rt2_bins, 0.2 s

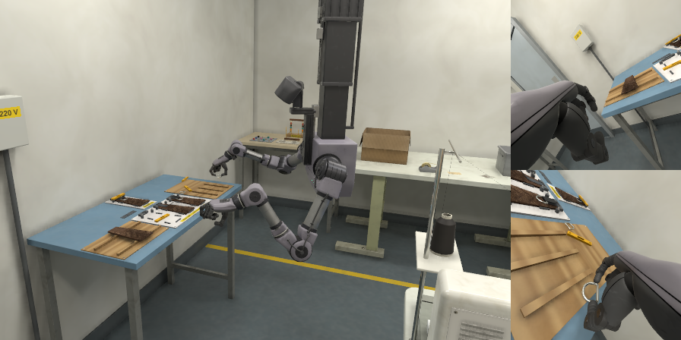R 545 -593 52, 5 -6 -100, 100 0 5, 20, tips 15 22 109, 23 69 110, 5 45 63, -12 43 56, -28 39 51. L 549 301 132, 47 0 -88, -88 0 -47, 23, tips 15 -20 108, 23 -72 109, 5 -44 74, -11 -40 66, -27 -37 60. Base. Camera 446 1755 773, -5 -96 -28, -100 5 1

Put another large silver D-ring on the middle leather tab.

0 140 150 131 118 124 153 243 128 128 128 128 128 128 128 128 128 128 128 128 128 128 128 128 128 128 128 128 128 193 128 128 128 128 128 128 128 128 128 128 128 128 128 128 128 128 128 128
